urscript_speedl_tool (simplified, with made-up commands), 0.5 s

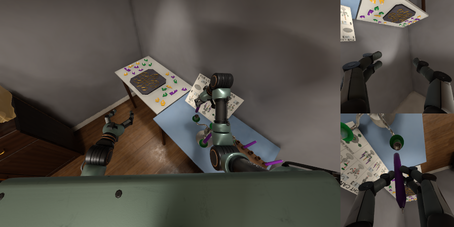R 187 560 432, -13 96 24, -92 -3 -38, 5, tips 0 -12 145, 12 13 146, -12 8 146. L -251 507 323, 6 25 97, -98 -17 10, 68, tips 0 43 146, 12 -41 147, -12 -42 147. Base. Camera 1683, 0 84 54, 100 0 0

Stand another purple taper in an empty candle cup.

right: speedl(in_tool([-0.006, 0.009, 0.006, 0.00, -0.01, -0.10]), a=5)
right: rq_move(255)
right: set_thumb([0.000, 0.000, 0.000])
right: set_index([0.000, 0.000, 0.000])
right: set_middle([0.000, 0.000, 0.000])
left: speedl(in_tool([-0.001, -0.001, 0.000, 0.00, 0.00, 0.00]), a=5)
left: rq_move(118)
left: set_thumb([0.000, 0.000, 0.000])
left: set_index([0.000, 0.000, 0.000])
left: set_middle([0.000, 0.000, 0.000])
set_base([0.000, 0.000, 0.000])
